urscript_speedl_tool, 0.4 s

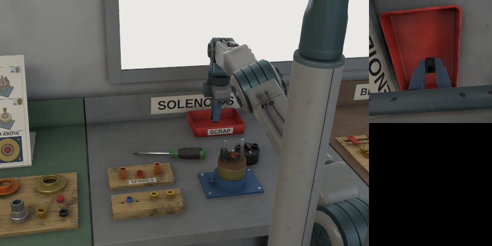R 113 681 1341, -3 99 11, 20 12 -97, 15. Base. Camera 730, 1 47 88, 100 -3 0

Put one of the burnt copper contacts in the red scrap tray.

speedl(in_tool([-0.002, 0.003, 0.040, 0.01, 0.00, 0.00]), a=5)
rq_move(255)
set_base([0.000, 0.000, 0.000])
